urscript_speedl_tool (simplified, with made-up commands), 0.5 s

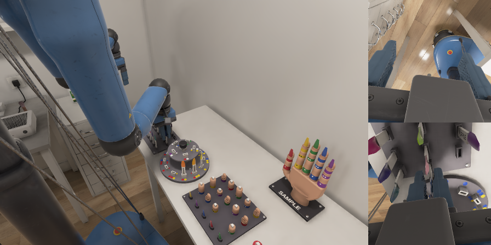R -110 571 713, 0 100 0, 87 0 49, 15. L -370 461 1068, 0 100 0, 76 0 -65, 94. Base. Camera 634, -3 58 81, 100 5 0

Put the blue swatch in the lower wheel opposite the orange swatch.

right: speedl(in_tool([-0.001, -0.001, -0.021, 0.00, 0.00, 0.00]), a=5)
right: rq_move(254)
left: speedl(in_tool([0.000, 0.000, 0.000, 0.00, 0.00, 0.00]), a=5)
left: rq_move(0)
set_base([0.000, 0.000, 0.000])
